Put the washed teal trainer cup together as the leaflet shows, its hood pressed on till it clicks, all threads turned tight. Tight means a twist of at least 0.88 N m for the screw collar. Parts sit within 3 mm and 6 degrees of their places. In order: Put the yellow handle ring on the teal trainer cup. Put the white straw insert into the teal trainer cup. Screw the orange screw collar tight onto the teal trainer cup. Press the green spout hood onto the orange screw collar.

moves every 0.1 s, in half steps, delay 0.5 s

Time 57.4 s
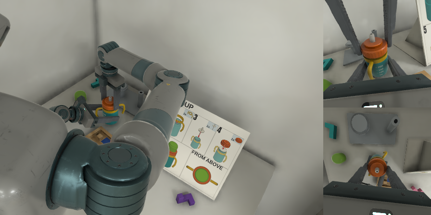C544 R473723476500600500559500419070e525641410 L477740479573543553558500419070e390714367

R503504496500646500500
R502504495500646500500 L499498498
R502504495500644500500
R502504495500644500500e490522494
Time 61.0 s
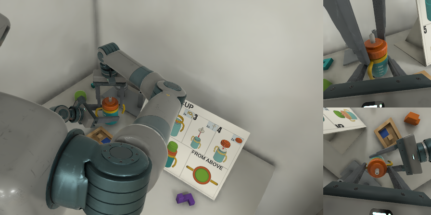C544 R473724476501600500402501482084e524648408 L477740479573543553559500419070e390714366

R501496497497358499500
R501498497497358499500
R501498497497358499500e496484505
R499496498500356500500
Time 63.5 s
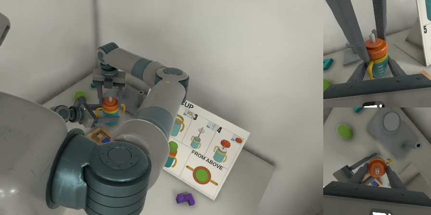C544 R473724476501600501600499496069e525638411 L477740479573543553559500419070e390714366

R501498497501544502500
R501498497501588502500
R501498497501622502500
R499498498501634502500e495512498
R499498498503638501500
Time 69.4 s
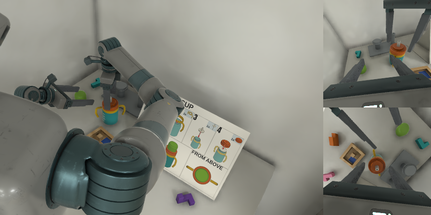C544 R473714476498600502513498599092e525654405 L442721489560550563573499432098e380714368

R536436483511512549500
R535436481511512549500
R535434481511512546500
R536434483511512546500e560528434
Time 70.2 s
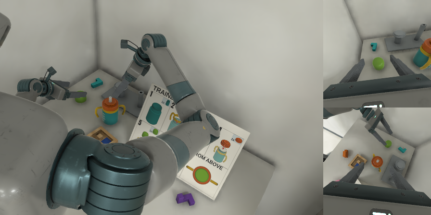C544 R484692471454587516527496596098e549660390 L431730504547556568583500444098e386712376

R524454489508508532500
R514470492
R506484494501502511500
hold
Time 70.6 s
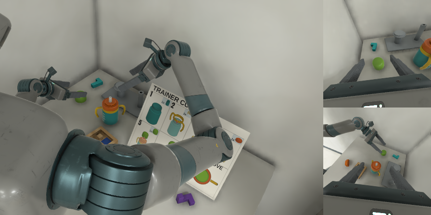C544 R490681469435571526534498594098e559665378 L431731504547557568583500444098e386712376

hold
R497498499
hold
L500504500500500500482
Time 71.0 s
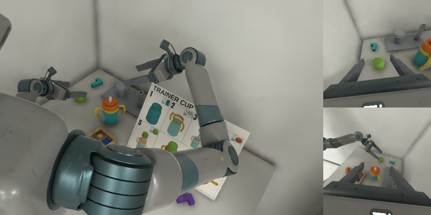C544 R494674467425558532539500592098e563669370 L431730504546557568583500444098e386712376

L503516505
L508534514
L514548522498500501500
L515554524
L513546520
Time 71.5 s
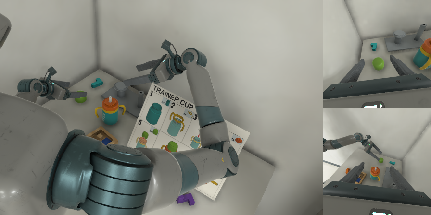C544 R494674467424557532539501592098e563669370 L431731504546557568583500444098e386712376

L510536515
L507530510
L504520507
R498498496 L502512504
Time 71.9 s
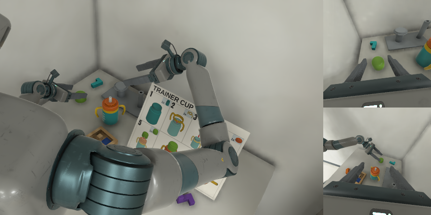C544 R494674467424557532539501592098e563669370 L433737507546557568583500444080e387711378

hold
hold
hold
L497496499500500500460
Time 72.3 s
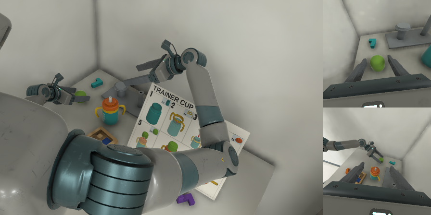C544 R494674467424557532539501592098e563669370 L435744510546557568583500444080e389710380

L497496499500500500460
L497496499500500500460
L497498499500500500490
L499492498500500500490e494498506
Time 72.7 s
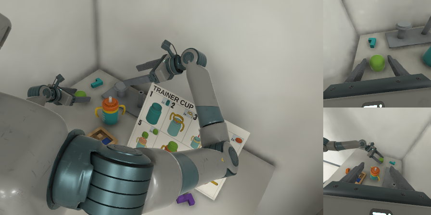C544 R494674467424557532539501592098e563669370 L435745510546557568583500444080e389710381

L499482498500500500490
L499462498
L499444498
L499436498
L499442498
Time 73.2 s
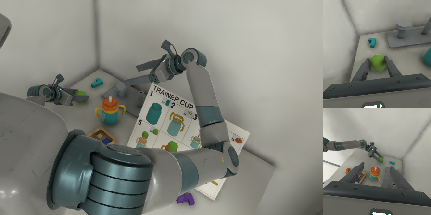C544 R494674467424557532539501592098e563669370 L435744510546558568583500444055e389710381

L499460498
L499478498
hold
hold
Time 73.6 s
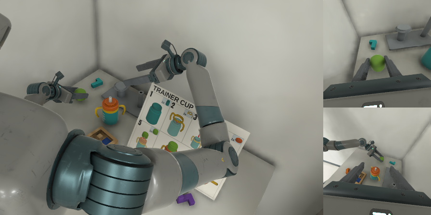C544 R494674467424557532539501592098e563669370 L435740510546558568583500444055e388710381

hold
L507484492500504500500
L520468482500510500500
L537444468497520504500e488492520
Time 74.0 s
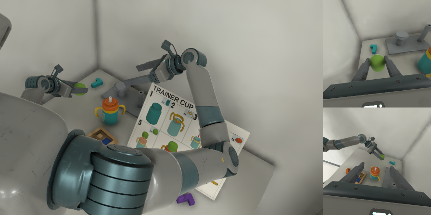C544 R494674467424557532539501592098e563669370 L435732510546558568583500444055e390709382

L554424457496530505500
L565408449495536507500
L571402443494540506500
L576404438494542506500
L581410436494544506500
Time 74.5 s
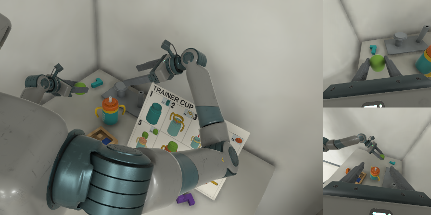C544 R494674467424557532539501592098e563669370 L437730509547558567582500442055e390709382

L589428429495544507500e514470551
L598448422495544507500e521474543
L604470414495542507500e528478530
L602488415494540506500
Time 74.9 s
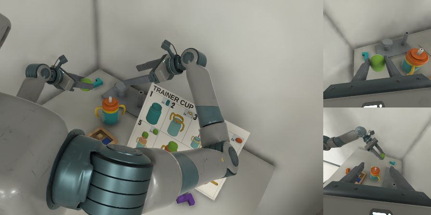C544 R494674467424557532539501592098e563669370 L446717502556561556570501429055e388707387

L583512430494536506500
L557534451496530505500
L528546471496520502500
L511544487
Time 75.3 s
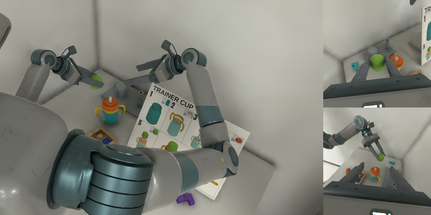C544 R494674467424557532539501592098e563669370 L463704489566565537548502412055e392702396

L499530494
L496514497
hold
hold
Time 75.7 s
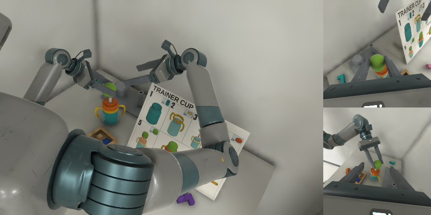C544 R495674467424557532539501592098e563669370 L476706479569569523532500405055e395701397

hold
hold
hold
hold
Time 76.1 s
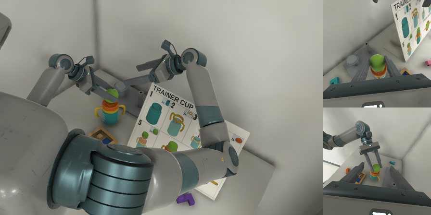C544 R494674467424557532539501592098e563669370 L477712478570569519527499404055e395702396

L496498497
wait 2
L497504499
L497510499501500502500
L497516499
L496516497
L491510496
L488504495502500499500
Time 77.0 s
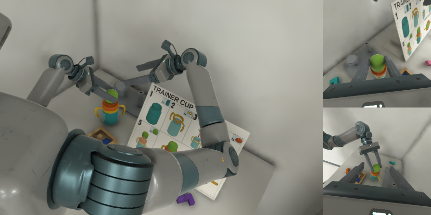C544 R494674467424557532539501592098e563669370 L477712477570569520527500404055e395702396

L489500497502500495500
L492500498504500491500
L495502498504500486500
L495502496506500481500
